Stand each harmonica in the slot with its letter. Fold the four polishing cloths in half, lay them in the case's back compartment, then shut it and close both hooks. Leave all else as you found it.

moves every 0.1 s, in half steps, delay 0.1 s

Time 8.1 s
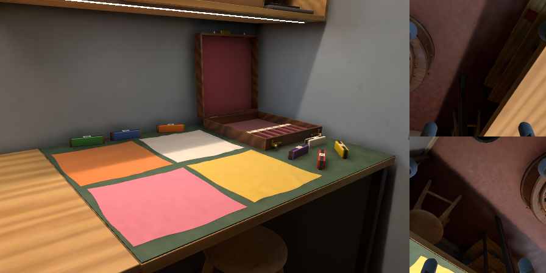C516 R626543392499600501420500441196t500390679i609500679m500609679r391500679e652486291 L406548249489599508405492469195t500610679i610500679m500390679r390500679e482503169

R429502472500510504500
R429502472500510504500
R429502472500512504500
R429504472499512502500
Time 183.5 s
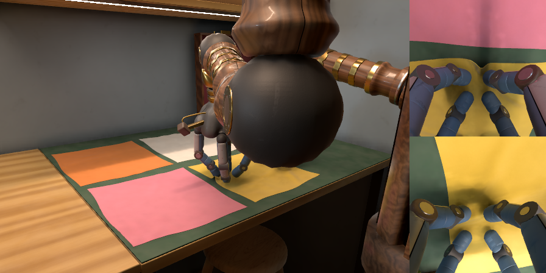C516 R552575464487599490402488513032t500475678i524500679m500526679r474501679e629515393 L517575438512599511401511513024t500523679i525500679m500479679r479500679e519514328

R504506501t500504501i494500500m500495500r505499500 L503508492t500495500i495500500m500506500r506500500
Rt500504501i494500500m500495500r505498500 L501508492t500495500i495500500m500506500r506500500
R502504500t500505500i494500499m500495500r505499500 Lt500495500i495500500m500506500r506500500
R502506502t500505500i494500499m500495500r505499500 L501506496t500495500i495501500m500506499r506500499
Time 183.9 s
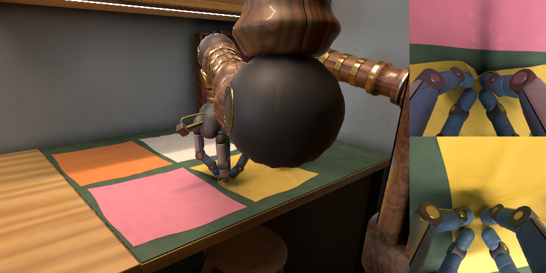C516 R553575464487599490402489513021t500480679i517500679m500520679r479501679e629515393 L516575438513599511401511513011t500516679i518499679m500485679r485500680e520514327

Rt500505500i494500500m500495500r505500500 L501506496t500495500i495501500m500507499r507500499
R502504502t500504500i495500500m500494500r505500500 L501506496t500495500i495501500m500507500r508500500
Rt500505500i494500500m500494500r505500500 L501508494t500495500i494501500m499508501r509500501
R502506498t500505500i493500501m500494499r505500500 L501508494t500494499i494501499m499510498r510500498
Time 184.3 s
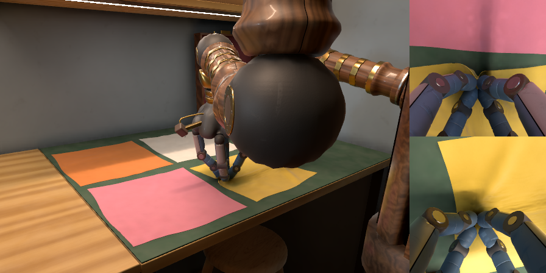C516 R553575465487599490402488513009t500486679i512500680m500515679r485500679e629515393 L515575437513599511401511513003t500512680i514499680m501489681r489500681e520514327

R504506499t500505500i492500501m500493499r506500500 L499508492t500492499i493501499m499510497
Rt500506499i491500498m500491500r507499499 Lt500491499i491501500
Rt500507499i491499497m500490500r508499500 Li490501500
Rt500509500m501488498r509499500 L501510494t500492498i490501498m500509496r509501496
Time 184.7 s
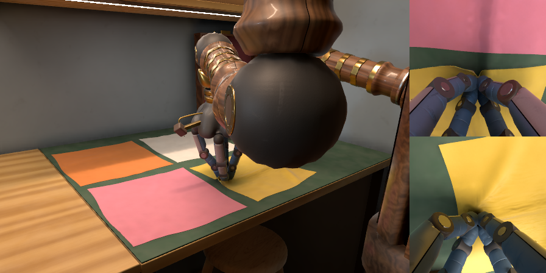C516 R554575466487599490402488513005t500489680i510501684m499513682r488501681e629515393 L515574437513599511402511513001t500509682i511499682m500489684r489499684e520514326

R502508498t500509499r510499499 Lt500489495i490501493m501515493r515501494
R501508496t500509495i486499494m500484493r512499496 L501510494t500486493i486501491m501520491r520501491
R501508496t500512492i480498490m499477489r517498492 L501508494t500486493i485501491
R501506496i480498490
